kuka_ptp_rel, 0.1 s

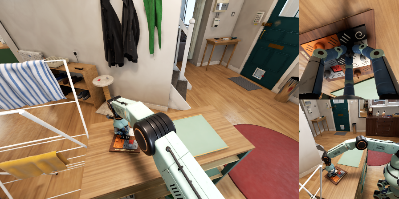R joints -34 60 49 -6 64 88, 551 374 864, 2 -2 -100, 62 -78 2, 14, tips 0 -14 146, 13 8 146, -14 8 147. Torso joints 270. Base. Camera 58 208 1532, 78 -2 -62, -2 -100 0

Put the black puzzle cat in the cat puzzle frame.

PTP_REL {A1 0.00, A2 0.07, A3 -0.12, A4 0.01, A5 0.06, A6 -0.01}
GRIP(17.5)
